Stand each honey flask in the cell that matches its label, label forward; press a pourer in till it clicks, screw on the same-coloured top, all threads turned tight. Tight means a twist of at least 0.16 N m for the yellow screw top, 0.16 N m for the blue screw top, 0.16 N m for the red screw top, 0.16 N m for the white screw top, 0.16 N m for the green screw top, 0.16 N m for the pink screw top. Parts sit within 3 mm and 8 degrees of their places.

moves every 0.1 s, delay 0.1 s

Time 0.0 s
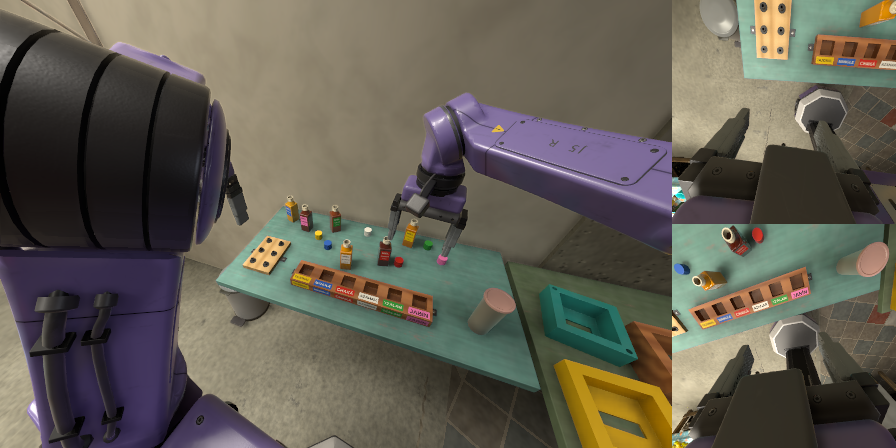C539 R540579331500600500590500456094e579528257 L436578353500600500590500456094e472511278 E526540

hold
E490503
E465510
E437518
E422523
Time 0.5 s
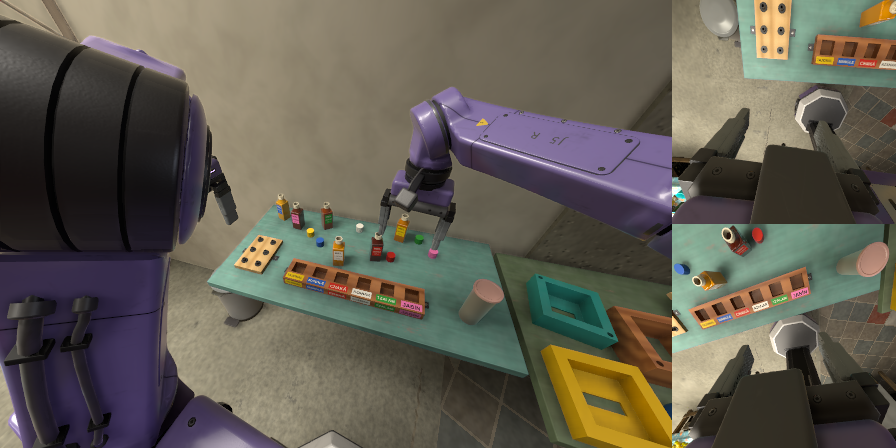C541 R528579336500600500594500467094e575527266 L422577345500600500594500467094e467510275 E519542

E429521
E454514
hold
hold
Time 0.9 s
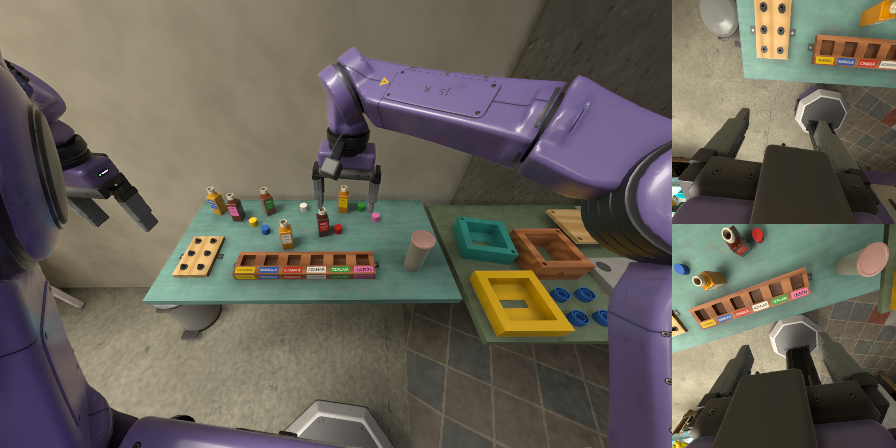C545 R503577340500600500599500489094e564526283 L397576325500600500599500489094e457509267 E506546

hold
hold
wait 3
L502504499498500499500
L506512496494500498500e493499503
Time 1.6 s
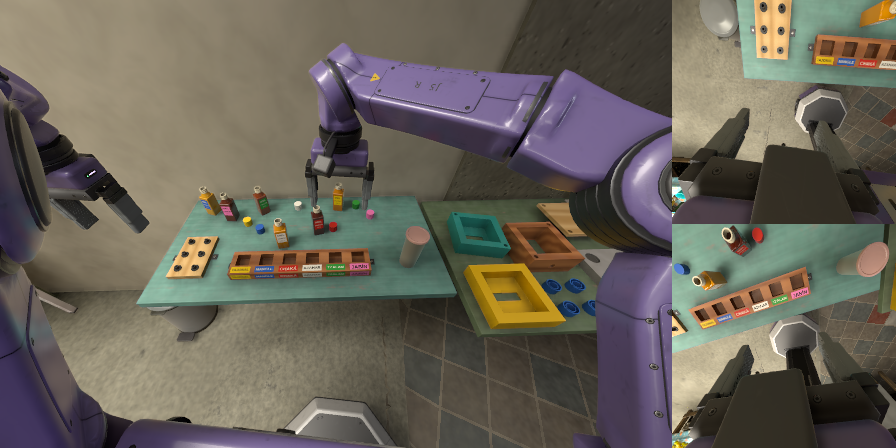C546 R501577340500600500600500491094e564526284 L396576323500600500600500491094e456508266 E505546

L511523493489501496500e487499504
L517532489484502494500e481498506
L523538485480504493500e475499509
L528541481476506494500e469499510
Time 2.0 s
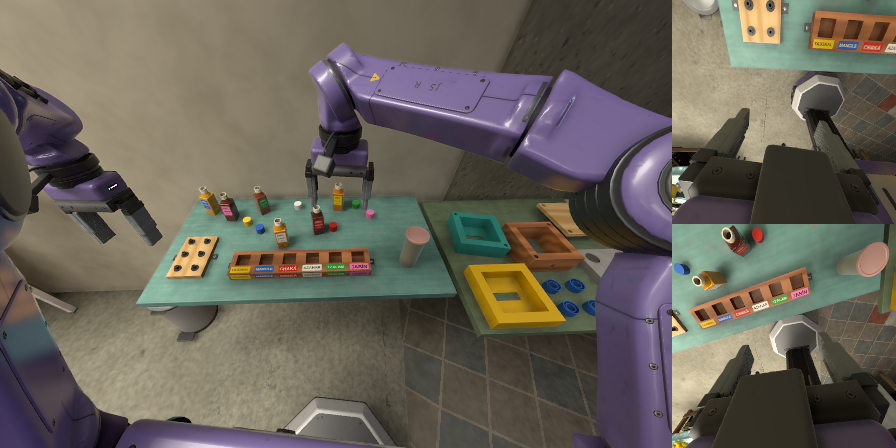C546 R501577340500600500600500491094e564526285 L401585320506599484599493490094e452508268 E505546

L532541479474509495500e464501511
L535537478474511497500e459503511
L535530479477515498500e456506510
L534523483481518501500e454508509
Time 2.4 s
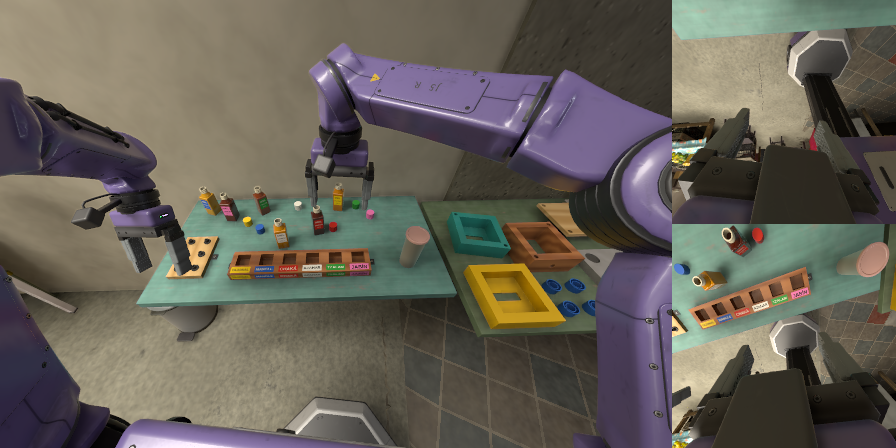C546 R501577340500600500600500491094e564526284 L413600312507587452597483482094e439508272 E505546

L532516489487520503500e454510508
L530509497494521505500e454513507
L529505511505515507500e453515504
L531502530519503507500e452518501
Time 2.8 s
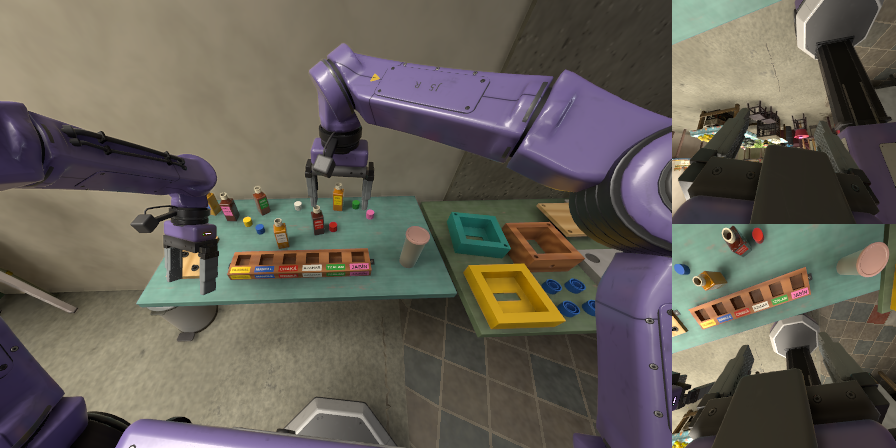C546 R501577340500600500600500491094e564526284 L426606310486580441590485458094e418514275 E505546

L534498544530491505500e454520498
L534491550534483501500e457521496
L532483548533480497500e462520495
L527477542529481494500e468518494
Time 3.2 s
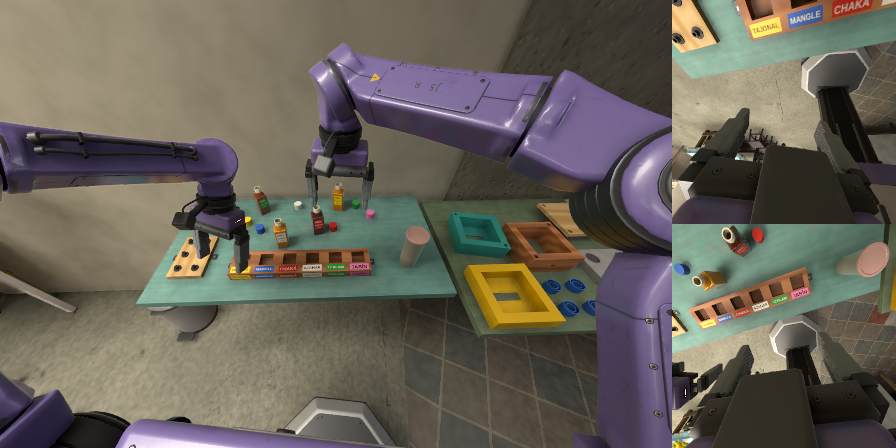C546 R501577340500600500600500491094e564526284 L437604325487595470595503468094e406519275 E505546

L521477535524483493500e474516494
L515480526518486493500e481513495
L509486516511491495500e488508497
L504493507505496497500
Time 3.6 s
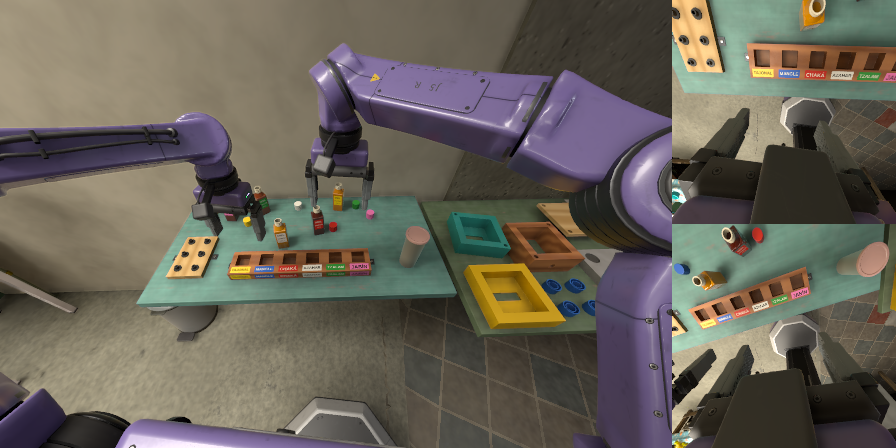C546 R501577340500600500600500491094e564526285 L444595338499600499600501490094e395526273 E505546

L501498502
hold
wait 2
R500499502502500500500
R501499505505500499500
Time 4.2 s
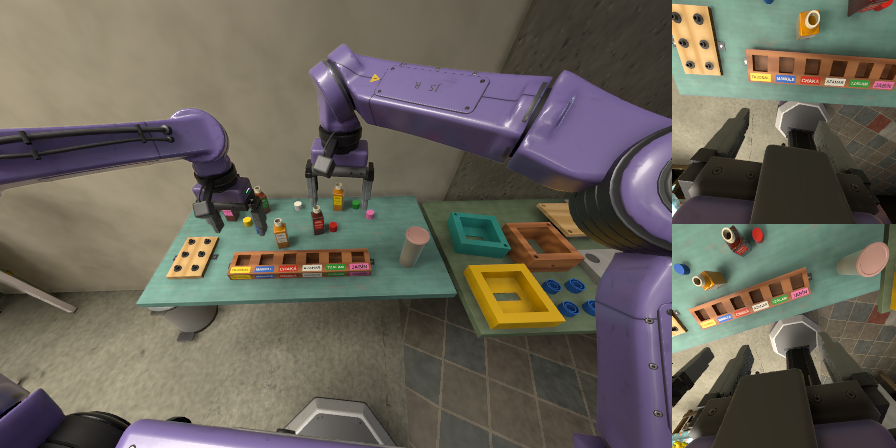C546 R501577340500600500600500491094e564526285 L445595338500600500600500491094e394526273 E505546

R502497510509500498500
R502495516513499496500
R501492521517499496500
R500489525522498495500
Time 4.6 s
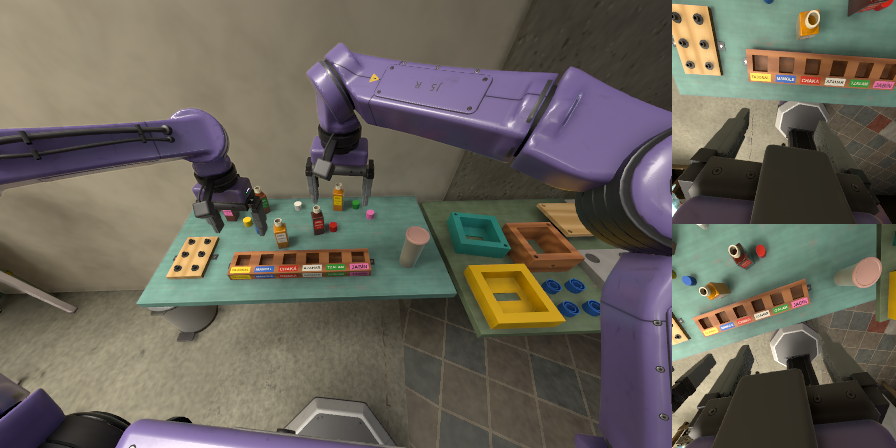C546 R502576345503599513600498491094e563524283 L445595338500600500600500491094e394526273 E505546

R498483529526497495500e497488487
R496476531529494495500e496485484
R492469532532492496500e496485482
R486462530535489497500e497484481
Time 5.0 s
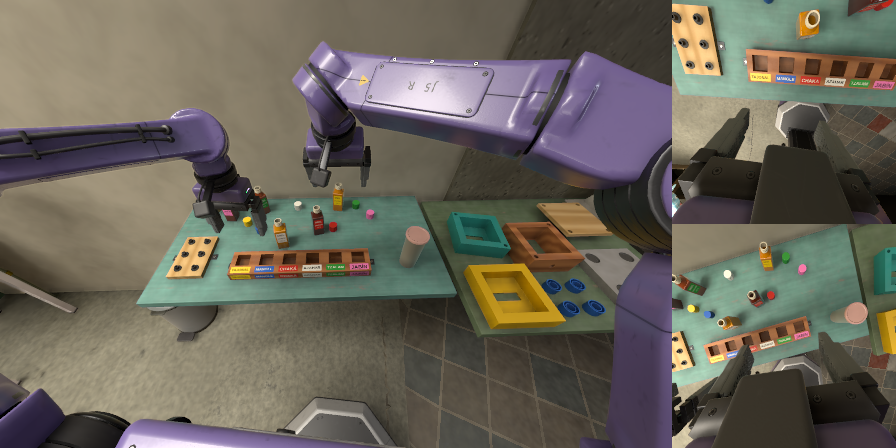C546 R501569356508589545600494495094e562519278 L445595338500600500600500491094e394526273 E505546

R479456527537487498500e497484480
R473450521537484499500e498484479
R469446515536481501500e501485478
R469444510534479505500e506486479
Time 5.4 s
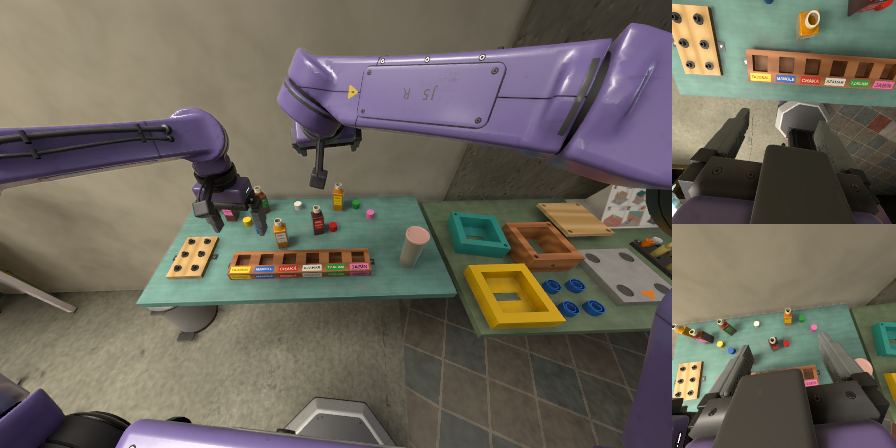C546 R492552366498558581599490509094e561514270 L445595338500600500600500491094e394526273 E505546

R471444504531477511500e513489481
R475449497525475515500e519491484
R479458489517473516500e524494486
R483470480509472515500e526496487
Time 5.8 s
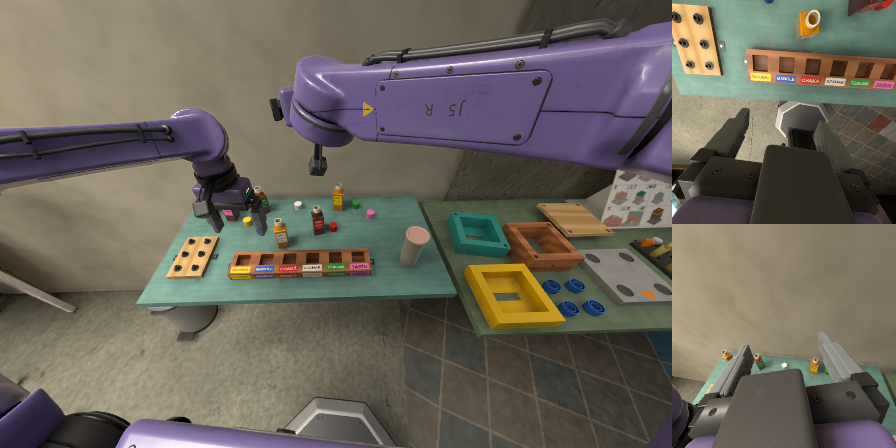C546 R482532367466523591593496535094e567510264 L445595338500600500600500491094e394526273 E505546

R487484472502471511500e527498488
R491499464496470506500e528499487
R498515460489471501500
R508530459483475496500e528502489
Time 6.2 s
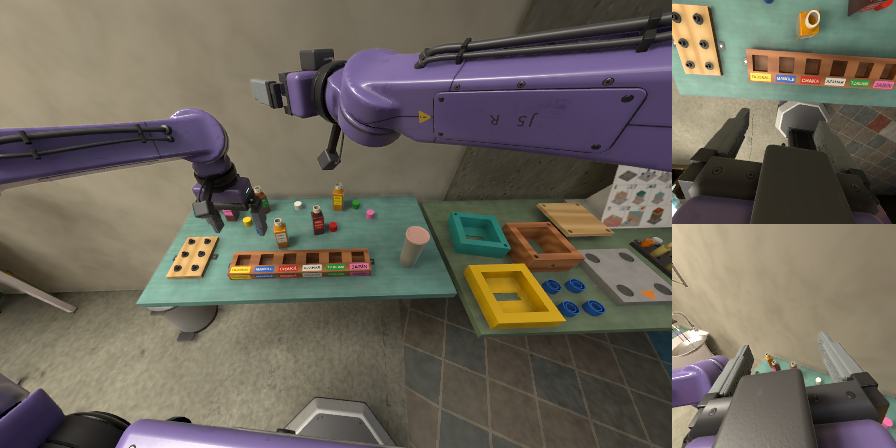C546 R477527358436514576577505564094e574509260 L445595338500600500600500491094e394526273 E505546

R521541463477480492500e528504490
R534550469473487489500e527506492
R547555477469494487500e527508495
R558557484467501485500e526510497
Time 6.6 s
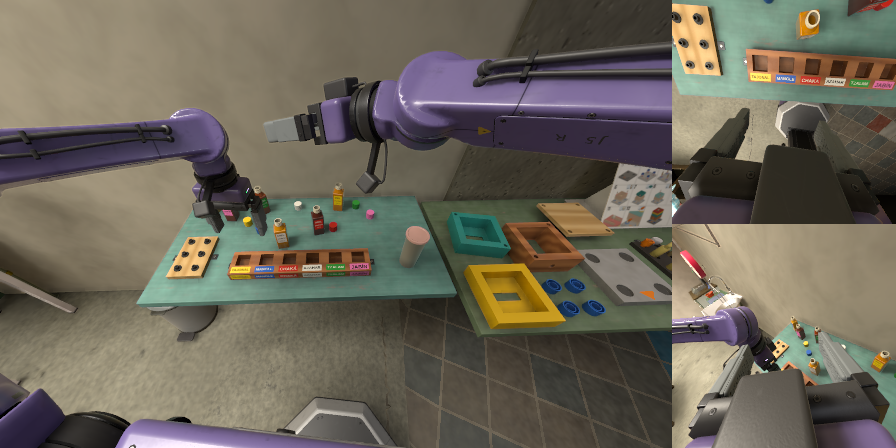C546 R485543342421540547558521579094e587511256 L445595338500600500600500491094e394526273 E505546

R566558489466506484500e525512499
R572558491467511483500e524513500
R575555491469514481500e522513500
R576551490472517480500e521512500
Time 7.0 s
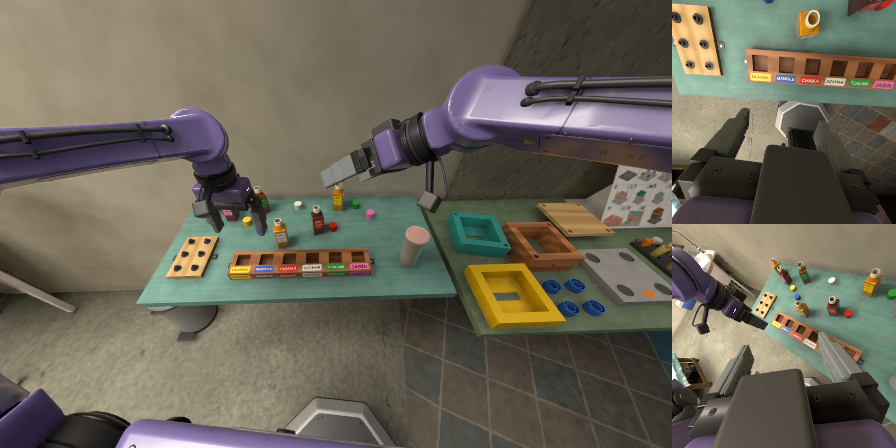C546 R510564338436571529570539560094e597516255 L445595338500600500600500491094e394526273 E505546

R576547489475519479500e519512500
R574543488478520479500e517512499
R572538488480520480500e515512499
R567532489483519481500e513511500
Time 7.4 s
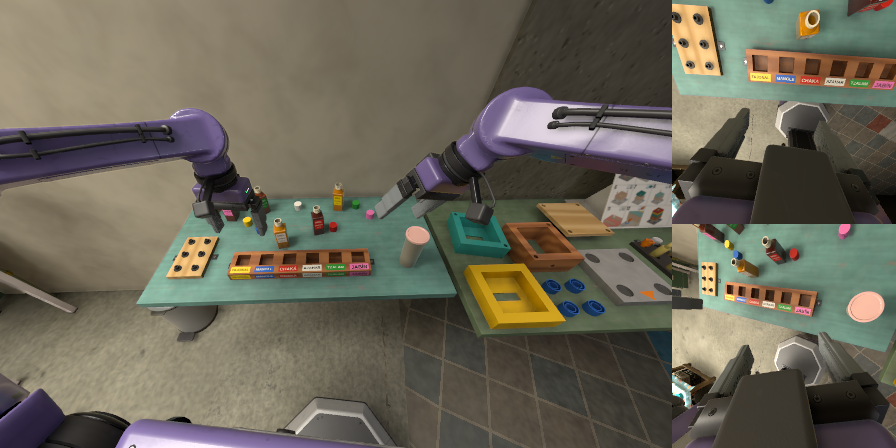C546 R534580334459589518588534533094e602520255 L445595338500600500600500491094e394526273 E505546

R561526489486517482500e512509500
R554522490489516483500e510508500
R547517491492514485500e509507499
R539514492493512487500e507507499 L500500500
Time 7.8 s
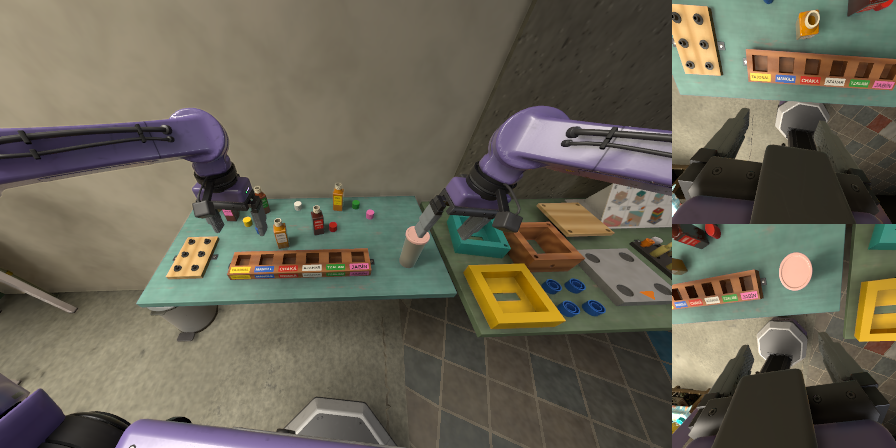C546 R560591330486599505599514504094e608524254 L445595338500600500600500491094e394526273 E505546

R530510493495509490500e505505500
R522507495496507492500e503504500
R514504497498504495500e502502500
hold
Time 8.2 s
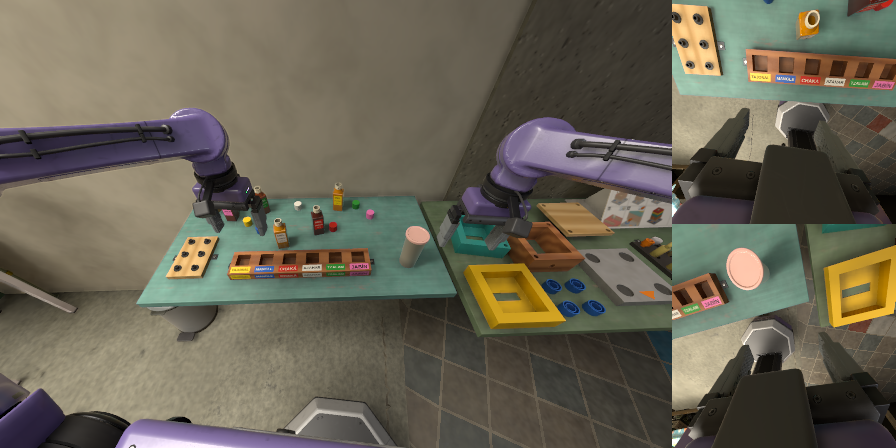C546 R571595327499600500600501492094e610526254 L445595338500600500600500491094e394526273 E505546

R501500500500501499500
R500500500
hold
hold
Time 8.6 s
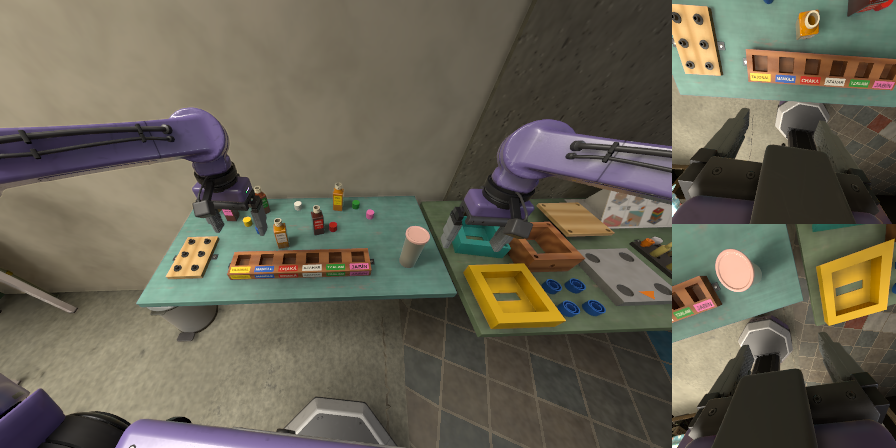C546 R572595327500600500600500491094e610526254 L445595338500600500600500491094e394526273 E505546

B501500502
B503500510
B506500523
R499500501 B509500537
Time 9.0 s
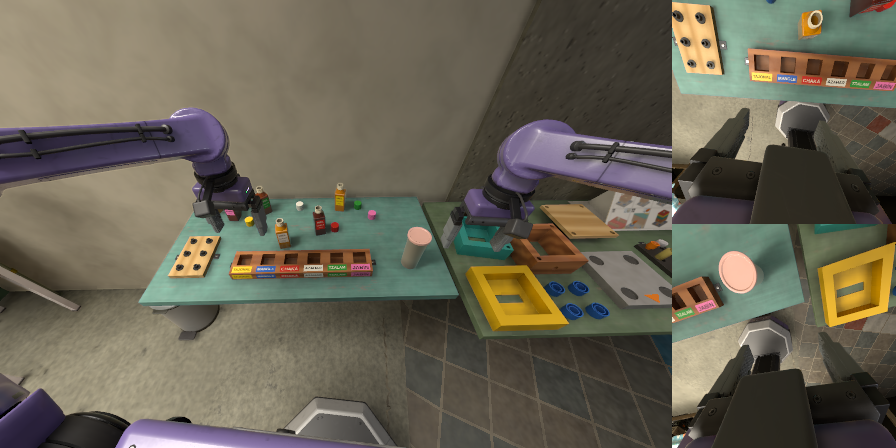C546 R572595327500600500600500491094e610526253 L445595338500600500600500491094e394526274 E505546

R498500502 L498501501 B512501548
L498501500 B514501558
R498500501 L498500500500499500500 B517501565
B518501570
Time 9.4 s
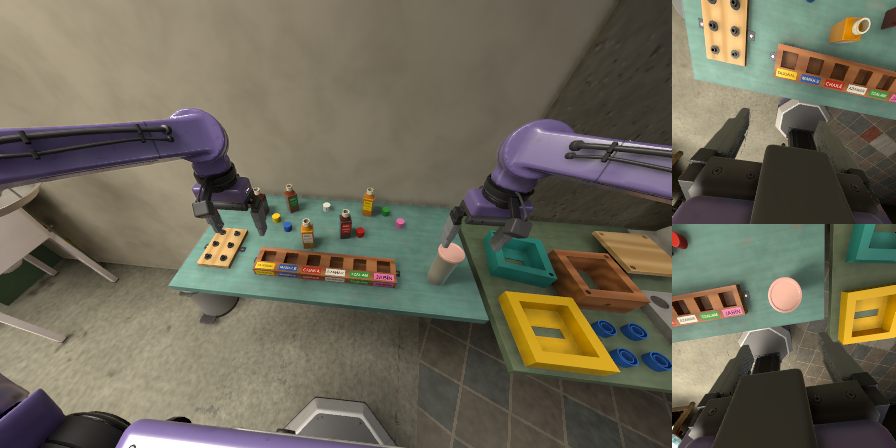C546 R571595327500600500600500491094e610526254 L444595338500600500600500491094e394526273 E505546

R499500500500499500500 B519501575
B520501577
L499500499 B520501576
B519501573
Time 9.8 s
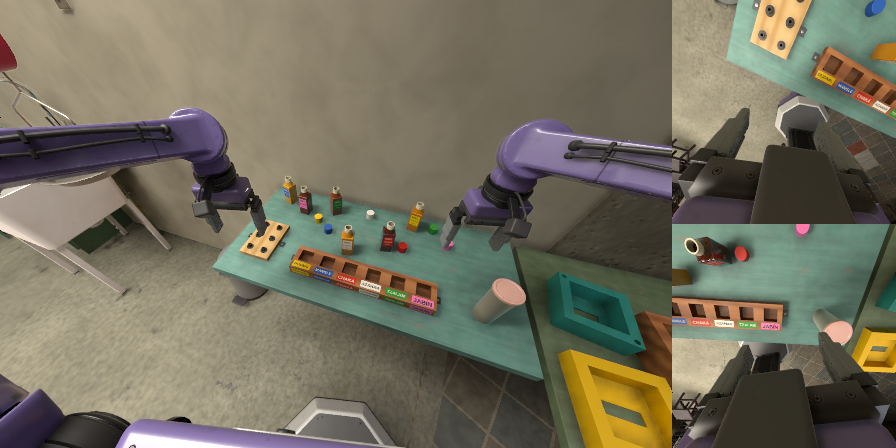C546 R571595327500600500600500492094e610526254 L444595338500600500600500492094e394526272 E505546

B517501569
B516501562
B514501552
L501500500 B511501541
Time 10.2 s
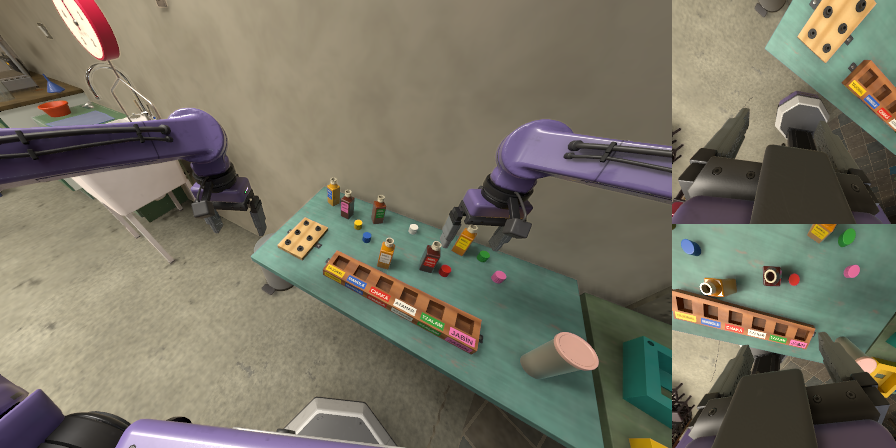C546 R571595327500600500600500492094e610526254 L444595338500600500600500492094e394526272 E505546

B507501529
L502499499 B504500517
R502499498500501500500 L502499499 B503500503
B506500488
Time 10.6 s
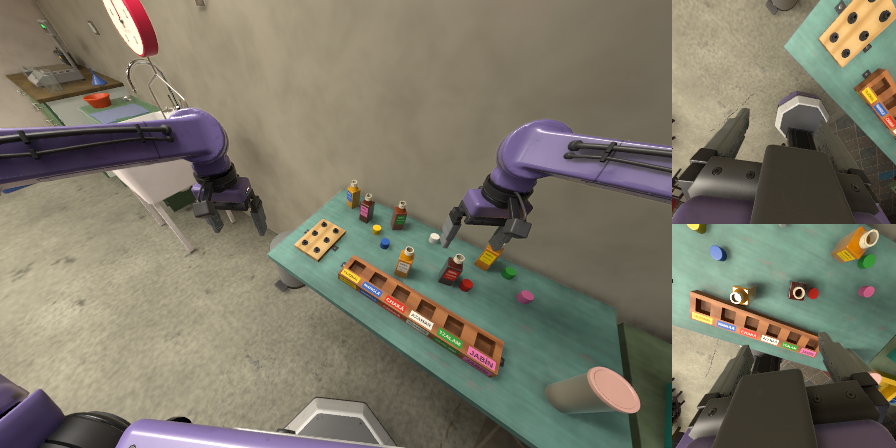C546 R571595327500600500600500492094e610526254 L445595338500600500600500492094e394526272 E505546

L501500501500501500500 B512500471
R502501501 L502500502 B519500455
B525499442
B529499433
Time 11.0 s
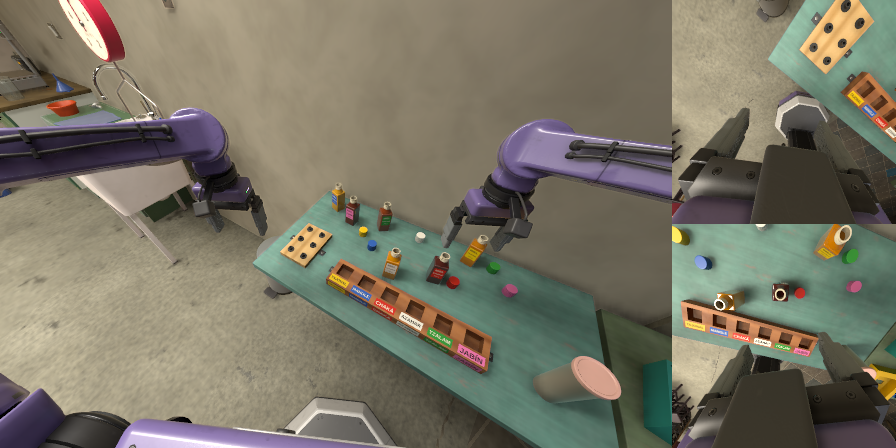C546 R572595327500600500600500491094e609526255 L445595338500600500600500491094e393526269 E505546

R502501500 L502500501 B530498429
B529498431
B527498436
B523499447
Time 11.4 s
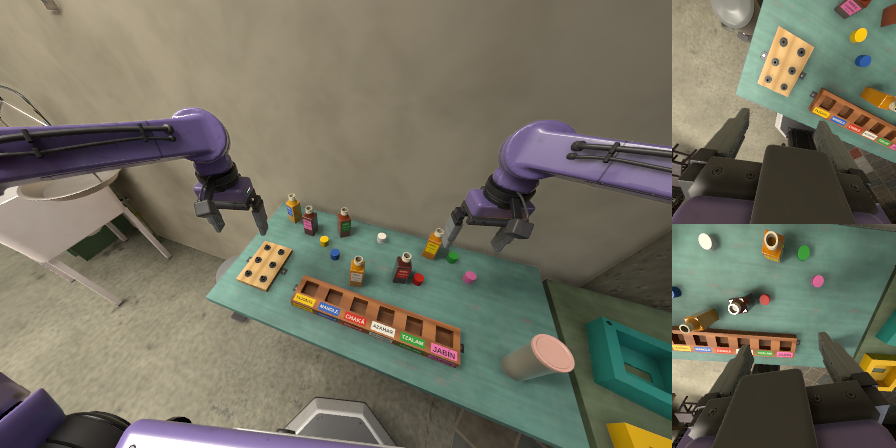C546 R572595327500600500600500491094e610526253 L445595338500600500600500491094e394526273 E505546

R499499499 B518499459
B511500475
R498499499 L498499498
L497499497
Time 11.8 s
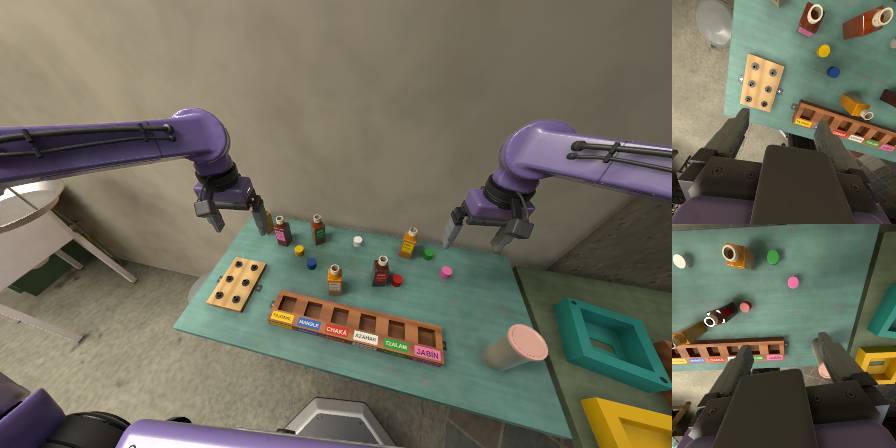C546 R572595327500600500600500491094e609526253 L445595338500600499600500491094e394526272 E505546

hold
R499499500
hold
hold
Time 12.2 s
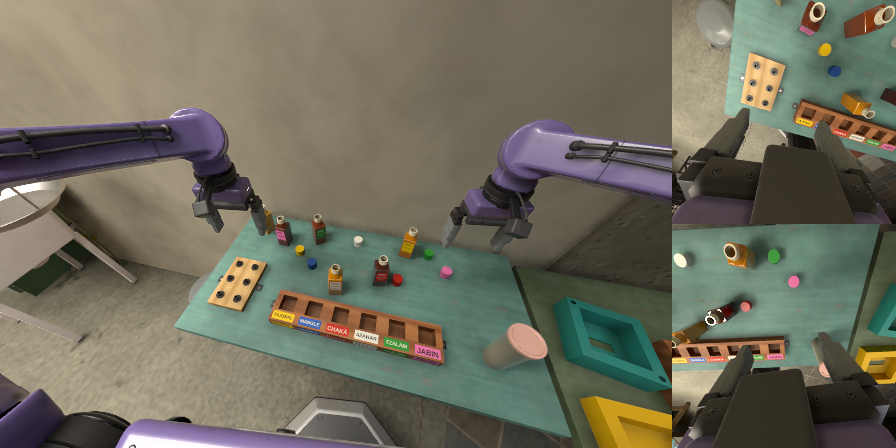C546 R572595327500600500600500491094e610526254 L445595338500600500600500491094e394526273 E505546

hold
hold
R488503500500500500466 L497510498500501500460
R474507501 L494523498500502500460
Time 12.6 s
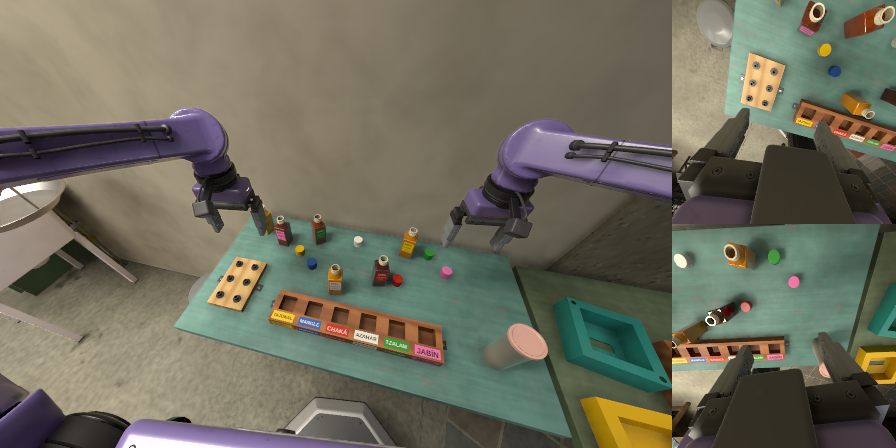C546 R572595327500600500600500491094e610526254 L445595338500600500600500491094e394526273 E505546

R455512503500499500500 L488541496500504500460
R440514504e471491527 L483554495500506500470e482524506
R430517504500498500500e464492532 L481563494500508500500e479530507
R427518503e458494534 L481565494500508500500e481531508
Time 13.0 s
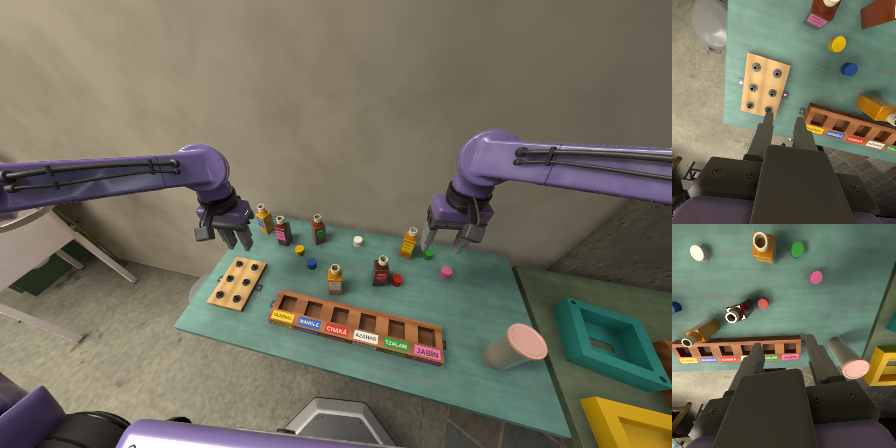C546 R551600328501600500600499492060e598522264 L439614336500600500599500483031e388534275 E505546

R427519503501498501500e453496533 L483564494501506500500e485528508
R427519503501498501500e451500532 L485559494501504500500e489525508
R427519504e448504531 L490547496
R427520504500499501500e446508529 L495533498500501500500
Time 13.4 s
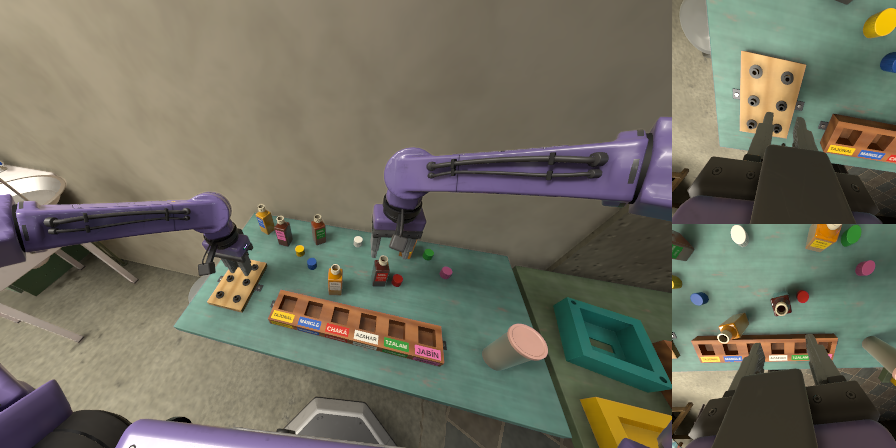C546 R523608330501600500600499495060e579521276 L433637334500600500597500477031e384544278 E505546

R432522503500499501500e448512525 L498517499
R441523502
R460521501
R478518501
